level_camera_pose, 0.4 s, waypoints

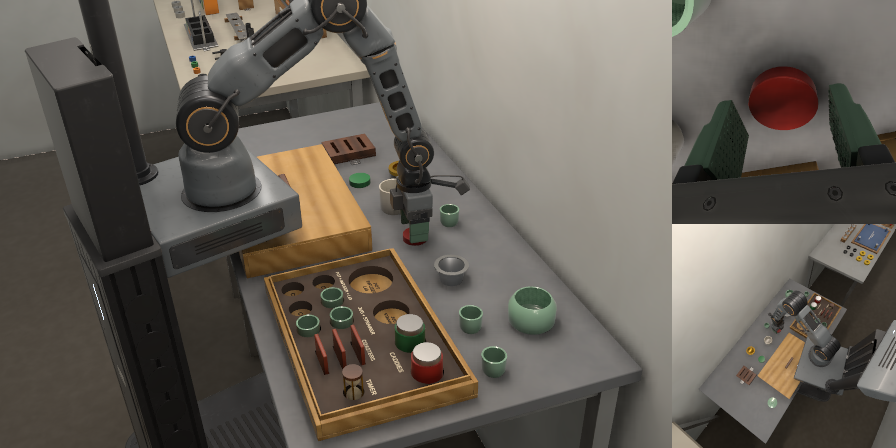R 104 893 1341, -1 100 0, 17 0 -99, 63. Base. Camera 1725, -4 55 84, 100 7 0
R526723585499600500517500401063 B500500500

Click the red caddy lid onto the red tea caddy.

R526728585500600500517500401063
